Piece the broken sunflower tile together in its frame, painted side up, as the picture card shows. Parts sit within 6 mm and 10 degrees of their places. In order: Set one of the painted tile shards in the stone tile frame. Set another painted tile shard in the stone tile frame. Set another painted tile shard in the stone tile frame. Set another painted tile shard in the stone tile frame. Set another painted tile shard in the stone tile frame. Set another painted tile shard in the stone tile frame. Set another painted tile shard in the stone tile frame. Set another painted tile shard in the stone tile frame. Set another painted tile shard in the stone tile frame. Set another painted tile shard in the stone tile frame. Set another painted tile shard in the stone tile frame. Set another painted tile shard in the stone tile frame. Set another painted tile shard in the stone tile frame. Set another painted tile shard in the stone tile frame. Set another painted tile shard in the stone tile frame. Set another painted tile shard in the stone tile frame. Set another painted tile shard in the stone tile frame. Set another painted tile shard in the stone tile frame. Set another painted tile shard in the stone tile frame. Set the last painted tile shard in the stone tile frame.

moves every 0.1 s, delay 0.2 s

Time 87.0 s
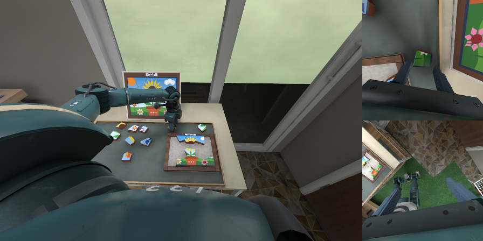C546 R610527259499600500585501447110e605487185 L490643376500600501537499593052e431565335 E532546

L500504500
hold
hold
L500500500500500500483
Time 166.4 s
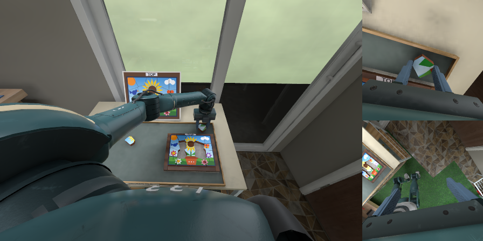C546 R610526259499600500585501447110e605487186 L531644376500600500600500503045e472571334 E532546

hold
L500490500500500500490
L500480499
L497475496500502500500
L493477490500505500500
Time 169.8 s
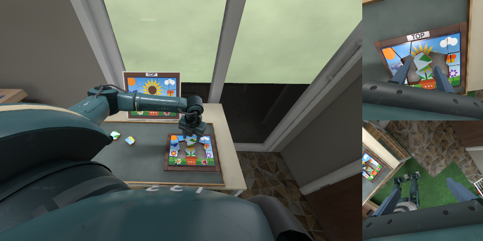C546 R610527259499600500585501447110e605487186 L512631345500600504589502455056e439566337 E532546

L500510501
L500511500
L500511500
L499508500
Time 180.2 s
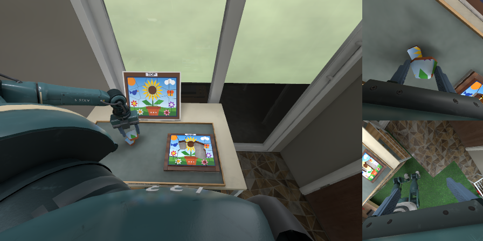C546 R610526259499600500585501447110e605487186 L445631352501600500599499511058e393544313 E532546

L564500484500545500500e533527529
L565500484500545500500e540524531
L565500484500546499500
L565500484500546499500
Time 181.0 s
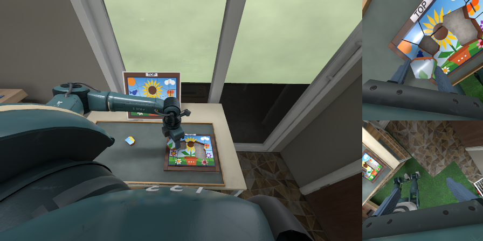C546 R610527259499600500585500447110e605487185 L499631338500600499534499406058e429564335 E532546

L545508489501532499500
L533509492501524499500
L523507494500517499500
L513505496500510500500
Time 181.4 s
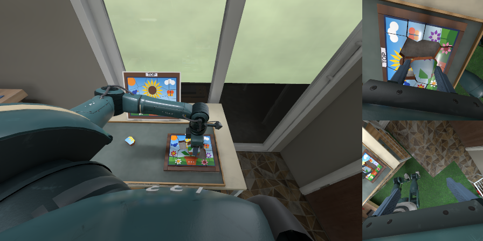C546 R610527259499600500585501447110e605487185 L520633333500600500481500402058e448568337 E532546

L507503498500505500500
hold
hold
L500500500500500500500
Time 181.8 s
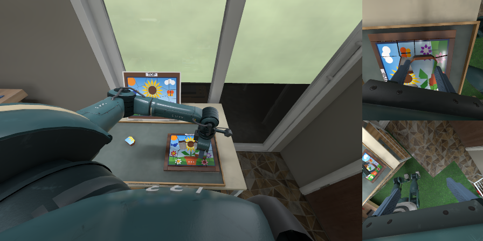C546 R610527259499600500585501447110e605487185 L526635332500600500468500405058e452569337 E532546

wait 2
L499501501
L499503501
L499505501
L500505500
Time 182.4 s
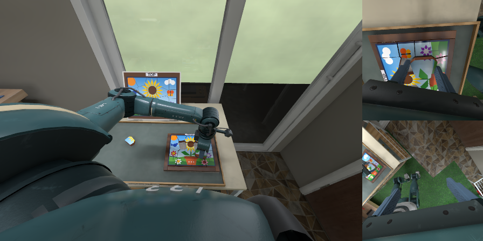C546 R610527259499600500585501447110e605487185 L525636332500600500468500405058e452569337 E532546

L500505500
L500505500
L500505500
L500504500
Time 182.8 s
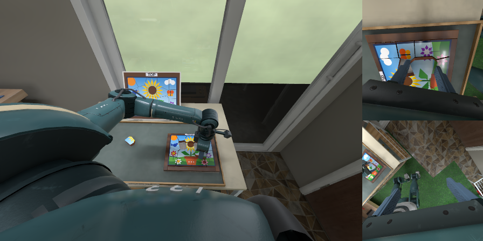C546 R610527259499600500585501447110e605487185 L525638332500600500468500405058e452570337 E532546

L500504499
L500505499
hold
hold
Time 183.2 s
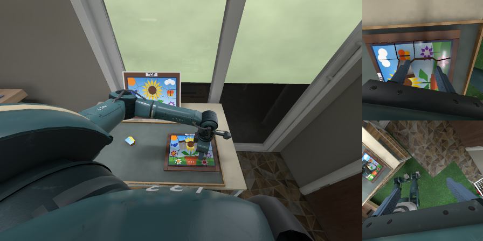C546 R610527259499600500585501447110e605487185 L525640332500600500468500405058e452571336 E532546

L500500500500500500510
L500500500500500500506
hold
hold
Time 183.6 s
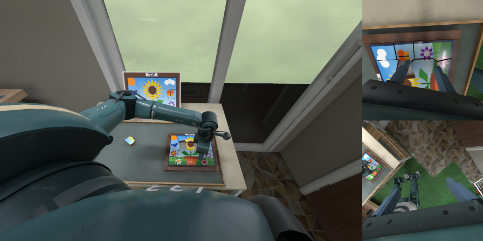C546 R610527259499600500585501447110e605487185 L525640332500600500468500405064e452571336 E532546

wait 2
L500492500
L500484500
L495484501500498500500
L488490503500496500497
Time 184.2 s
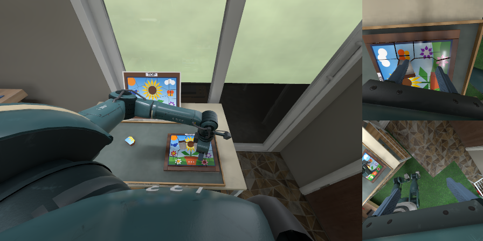C546 R610527259499600500585501447110e605487185 L525637332500600500468500405064e452570337 E532546

L477496506500491500500
L465499508500487500500
L451500511500481500500
L441500514500477500500
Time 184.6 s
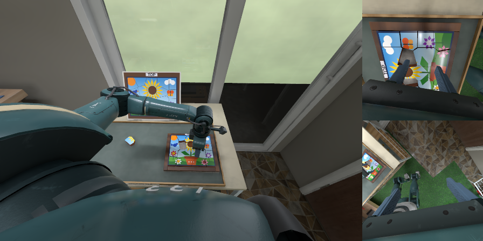C546 R610527259499600500585501447110e605487185 L516635334500600500480500402061e442568337 E532546

L435501514499476500500
L435501514499476500500e444479481
L435500515500476501500e449475479
L435500515500475501500
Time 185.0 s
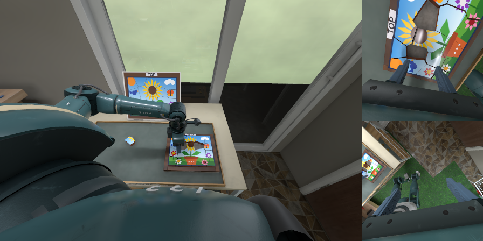C546 R610527259499600500585501447110e605487185 L491635340501600500514500401061e418561331 E532546

L435500514500475500500
L435500514500475500500
L435500514500476501500
L436500514500476501500
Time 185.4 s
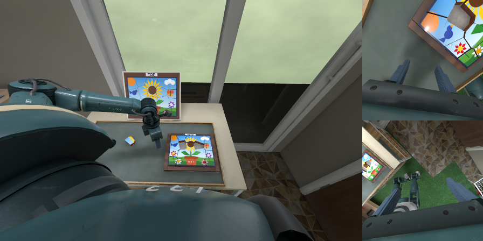C546 R610527259499600500585501447110e605487186 L464635346501600500548500412061e400550320 E532546

L444504513500479500500
L454508510500483500500
L467509507500488500500
L477507505500491500500
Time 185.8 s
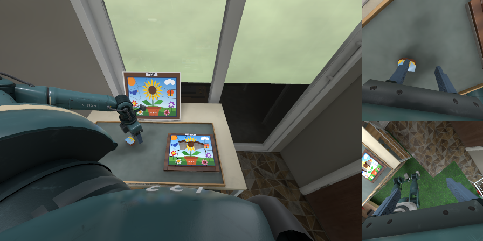C546 R610527259499600500585501447110e605487186 L440636351501600500572500431061e391542311 E532546

L486505503500495500500
L492503502500497501500
L497502501
hold
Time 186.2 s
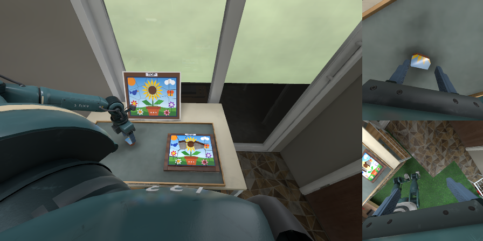C546 R610527259499600500585501447110e605487185 L433639353501600500578500438061e390541309 E532546

hold
hold
L500506500
L500512501
L500514501
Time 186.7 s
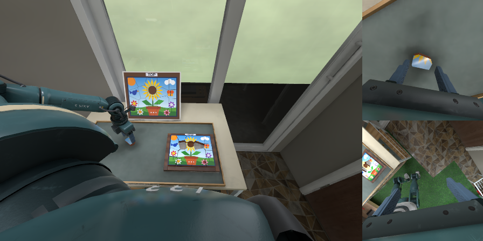C546 R610527259499600500585501447110e605487186 L433640353500600500579500438061e390541310 E532546

L500511500
L500507499
L500503500500500499500
hold
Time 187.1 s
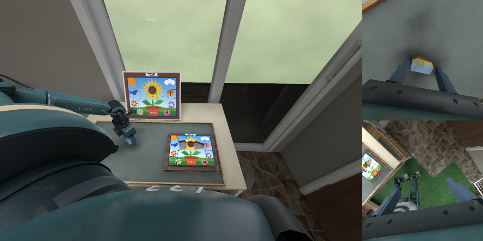C546 R610527259499600500585501447110e605487185 L433644353500600500579500438061e392543311 E532546

L499500500
hold
L500500500500500500483
hold
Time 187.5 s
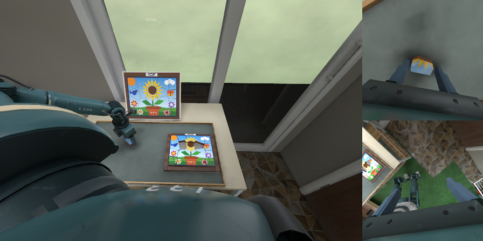C546 R610527259499600500585501447110e605487185 L433645353501600500579499438061e392543311 E532546

hold
hold
hold
hold
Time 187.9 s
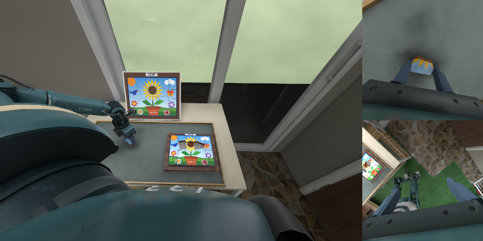C546 R610527259499600500585501447110e605487185 L433645353501600500579499438050e392543311 E532546

L500500500500500500490
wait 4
L500490500
L501481500
L505475500500502500500
L510476499500504500500
L520479498500506500500
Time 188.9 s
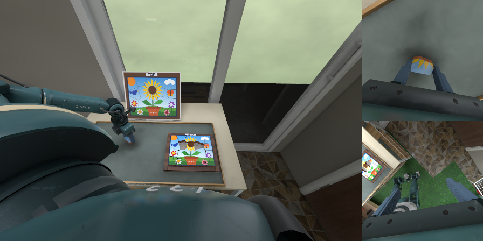C546 R610527259499600500585501447110e605487186 L434638353501600500578499437050e390541309 E532546

L532483496500509500500
L544490494500512500500
L553496493500515500500
L557500493500516500500
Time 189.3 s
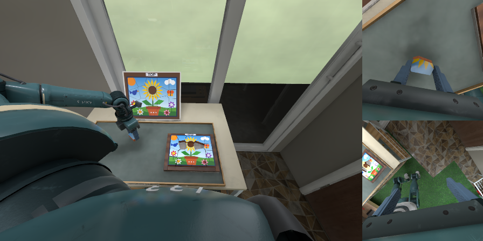C546 R610527259499600500585501447110e605487186 L446631351501600500569500428050e392543312 E532546

L558501493500517500500e530523529
L558501492500517500500
L558499492500517499500
L558500491499517499500
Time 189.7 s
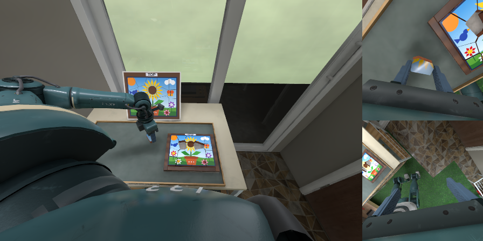C546 R610527259499600500585501447110e605487185 L470631348500600500550500413050e404552323 E532546

L556501492500516500500
L549504493500514500500
L540508494500512500500
L529509496500509499500
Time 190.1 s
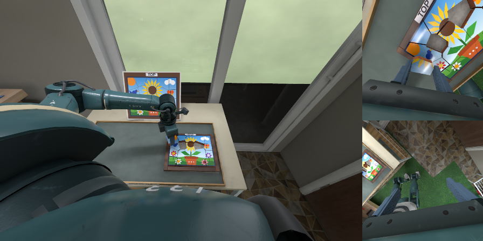C546 R610527259499600500585501447110e605487185 L493632345500600499529499404050e420561332 E532546

L520508497500506499500
L512505498
L507503499500501500500
hold
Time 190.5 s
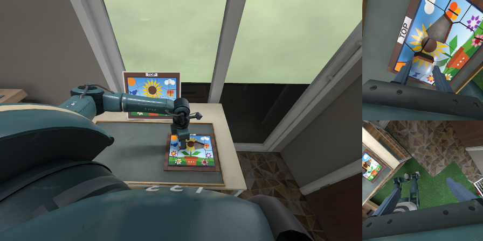C546 R610527259499600500585501447110e605487185 L502635343501600499520499402050e429565334 E532546

hold
hold
L500500500501501500500
L499501501
hold
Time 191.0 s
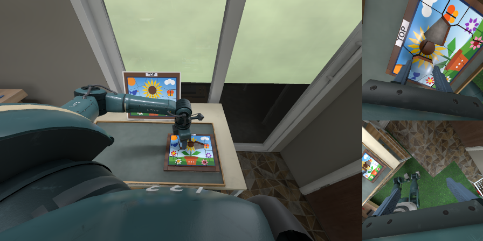C546 R610527259499600500585501447110e605487185 L503635343501600499519499402050e430565334 E532546

L499502501
L500503500
L500504500
L500505500
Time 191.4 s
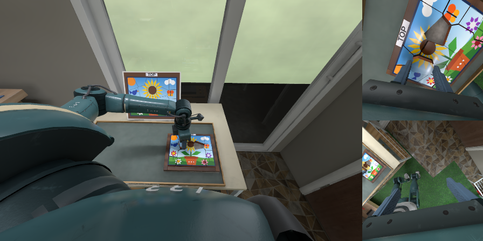C546 R610527259499600500585501447110e605487185 L502636344500600500519500402050e430565334 E532546

L500505500
L500505500
L500505500
L500505500
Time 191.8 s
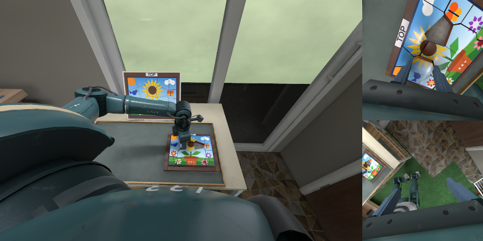C546 R610527259499600500585501447110e605487185 L503638344501600500518500402050e430566334 E532546

L500505500
hold
hold
L500500500
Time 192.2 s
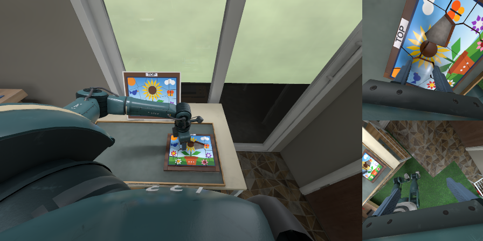C546 R610527259499600500585501447110e605487185 L502640344500600500518500402050e430567334 E532546

hold
hold
L500500500500501500510
L500500500500501500506
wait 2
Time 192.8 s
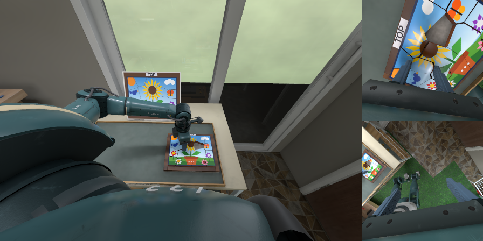C546 R610527259499600500585501447110e605487186 L502640344501600500518500402056e430567334 E532546

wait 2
L500491500
L500484500500499499500
L495484499500496500500
L487491497500491500506
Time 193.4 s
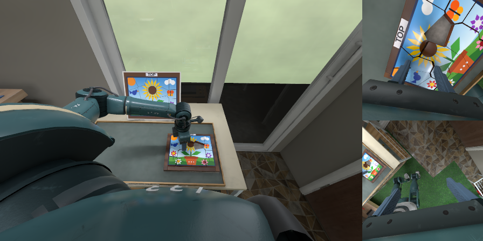C546 R610527259499600500585501447110e605487185 L503637344501600500518500402056e429566334 E532546

L476496496500483500500
L463499494500475500500
L449501491500465500500
L439500489500457500500
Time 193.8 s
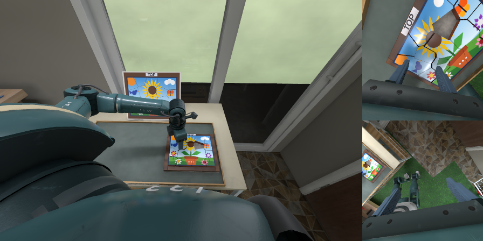C546 R610527259499600500585501447110e605487185 L493635342501600501540500408062e420563331 E532546

L433500489500453500500
L432500488500453499500
L432500488500453499500
L433500488499453500500
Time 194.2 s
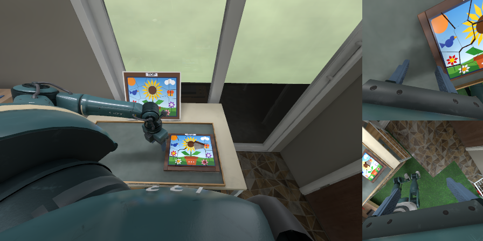C546 R610527259499600500585501447110e605487185 L466635337501600501587500451062e399551318 E532546

L432500488499453500500
L433500488499453500500e479460463
L432499488499453500500e484463463
L432499488500453500500e489467465
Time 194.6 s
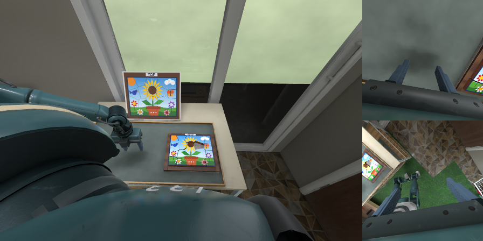C546 R610527259499600500585501447110e605487185 L438635332501600501598499517062e387533303 E532546

L432500487499454500500e493470469
L432500487499453500500e495476471
L432500489499453500500
L434500489500455500500
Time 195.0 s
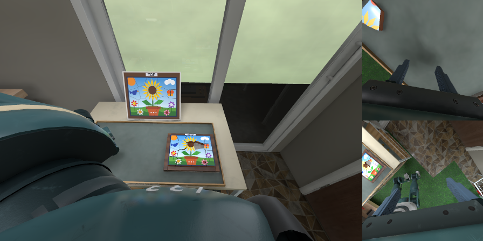C546 R610527259499600500585501447110e605487185 L410635327501600501565498576062e383521289 E532546

L442504490500461500500
L453508491499467500500
L466509494499476500500e497507496
L476508495499483501500e497507496
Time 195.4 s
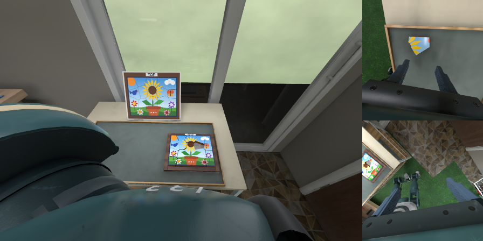C546 R610527259499600500585501447110e605487186 L386636323502600501512499599062e382518283 E532546

L486505497500490501500e499504500
L492503498500495500500
hold
L499501500
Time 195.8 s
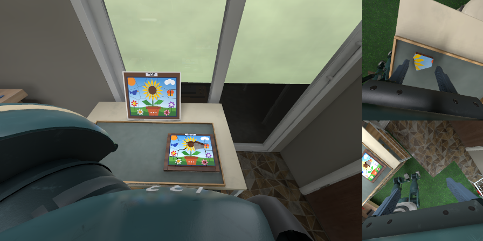C546 R610527259499600500585501447110e605487185 L379639322501600501494499600062e381520283 E532546

hold
hold
L500506500500500501500
L500513500
L500515500
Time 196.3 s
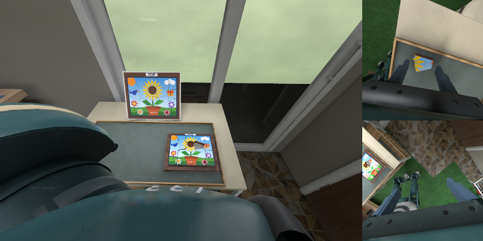C546 R610527259499600500585501447110e605487186 L378639322501600501494499600062e381520283 E532546

L500512501
L500507500
L500503500
L500501500500499500500
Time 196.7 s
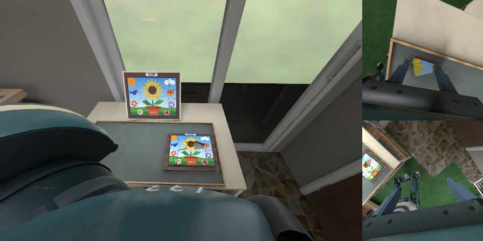C546 R610527259499600500585501447110e605487185 L378645322500600501494499600062e382523287 E532546

hold
hold
L500500500500500500483
hold
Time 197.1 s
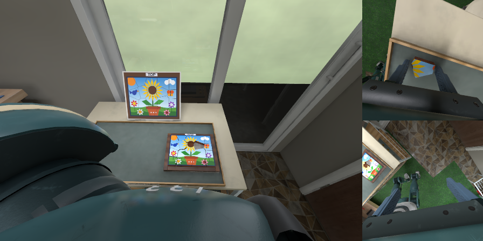C546 R610527259499600500585501447110e605487185 L378645322501600501493499600062e382524287 E532546

hold
hold
hold
hold
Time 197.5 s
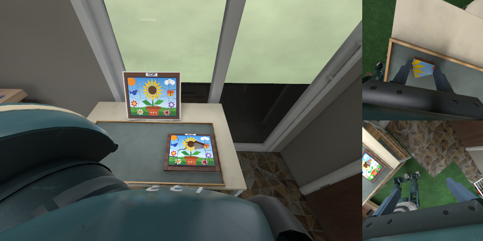C546 R610527259499600500585501447110e605487185 L378645322500600501493499600052e382524287 E532546

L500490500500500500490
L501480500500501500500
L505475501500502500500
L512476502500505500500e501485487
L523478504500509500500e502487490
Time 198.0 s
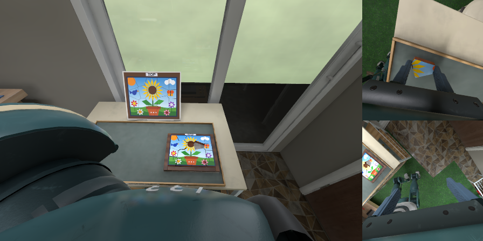C546 R610527259499600500585501447110e605487186 L379639322500600501495499600051e382519284 E532546

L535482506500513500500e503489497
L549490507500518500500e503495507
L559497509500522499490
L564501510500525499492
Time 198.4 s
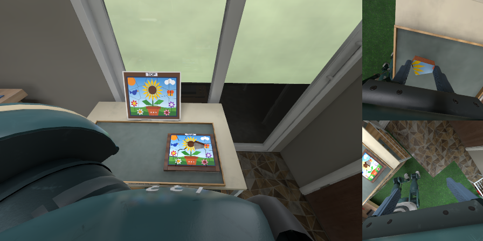C546 R610527259499600500585501447110e605487186 L393631324500600501513499599053e383515282 E532546

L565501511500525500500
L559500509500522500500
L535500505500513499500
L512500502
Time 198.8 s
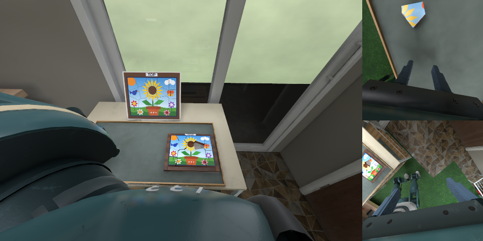C546 R610527259499600500585501447110e605487185 L419631328500600501546499589045e384521292 E532546

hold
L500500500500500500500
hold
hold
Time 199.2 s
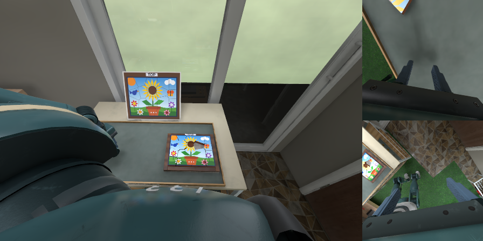C546 R610527259499600500585501447110e605487186 L422631329501600501550499587045e384522293 E532546

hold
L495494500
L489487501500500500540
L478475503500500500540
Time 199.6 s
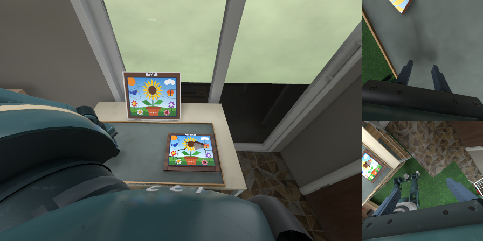C546 R610527259499600500585501447110e605487185 L421631328501600500550499587045e384521292 E532546

L469465504500500500539
L463458504
L464458503500500501500e501479465
L471465502
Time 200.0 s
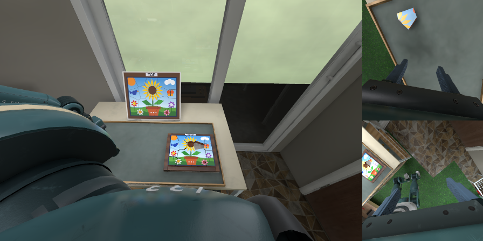C546 R610527259499600500585501447110e605487185 L410617330501600501550499587078e384511281 E532546

L479475502
L487486501499500500500
L492493501
hold
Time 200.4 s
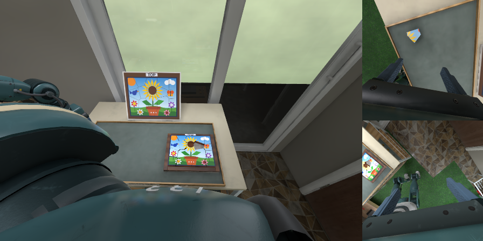C546 R610527259499600500585501447110e605487185 L400606330500600500550499587090e384507272 E532546

hold
hold
L490523496500509500500
L478548492500519500467
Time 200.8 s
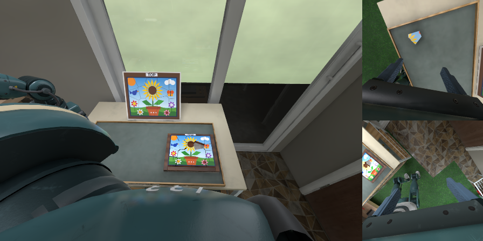C546 R610527259499600500585501447110e605487185 L399605331500600500550500587090e384507272 E532546

L468569488500526499500e492529521
L466575486500529499500e492535524
L474557489500523500500e495529521
L485532494501514501500
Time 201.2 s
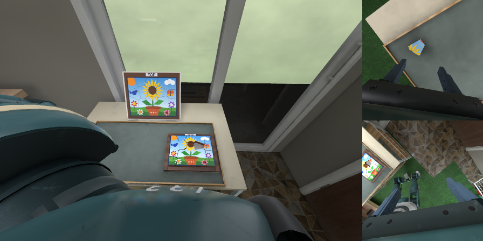C546 R610527259499600500585501447110e605487185 L388630326502600500575499566067e381517280 E532546

L493512498
L498504499
L499500499500500500500
L500500500
